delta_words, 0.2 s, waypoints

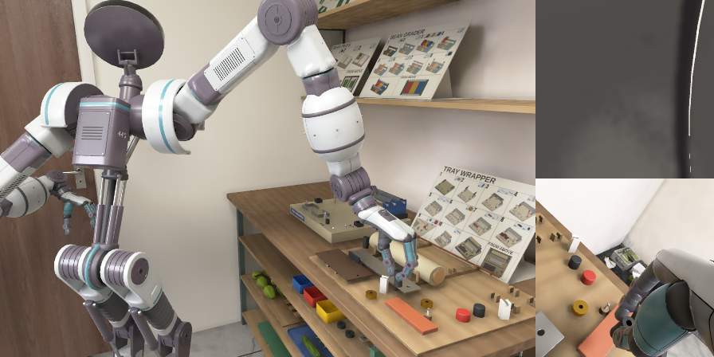R 319 464 885, 8 99 -10, 63 -13 -77, 9, tips 21 43 153, 30 72 155, 6 72 154. L -773 553 1471, 17 89 -43, -98 19 2, 93, tips 21 -1 153, 30 -115 154, 6 -115 154. Base. Camera 1397, -1 24 97, 100 2 0

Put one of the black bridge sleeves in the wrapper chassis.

R right 3 up 10 away 60 tipnear 3 ccw 4 tipright 3 close 9t502511497i499492498m500496499 L right 0 tipaway 0 open 1t500500500i500500500m500500500 B500500500
